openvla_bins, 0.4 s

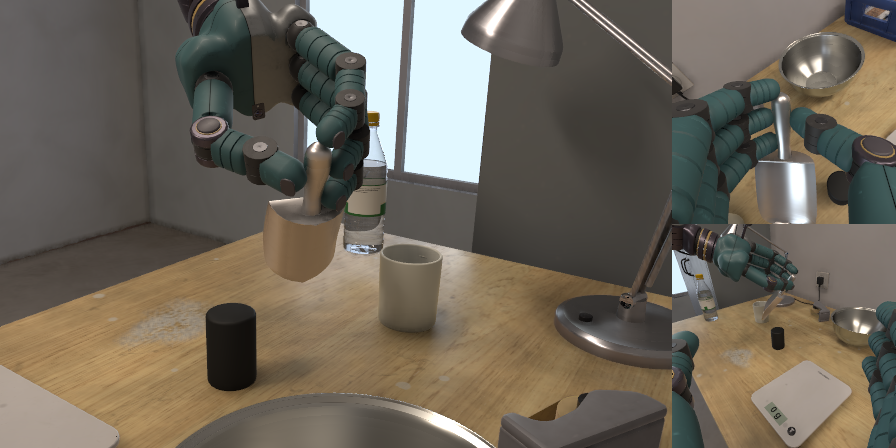R -436 -64 435, 95 2 30, 28 32 -91, 202, tips 0 -119 232, 37 116 235, 0 116 235, -37 116 235. L -24 -54 556, 39 68 -62, -92 29 -26, 16, tips 0 21 230, 37 -17 233, 0 -24 235, -37 -18 234. Camera 340, 3 -96 -29

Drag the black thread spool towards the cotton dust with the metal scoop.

128 128 129 128 128 128 255 128 128 128 128 128 128 128 128 128 128 128 128 115 107 120 85 101 107 3 128 128 128 128 128 128 128 129 128 128 128 127
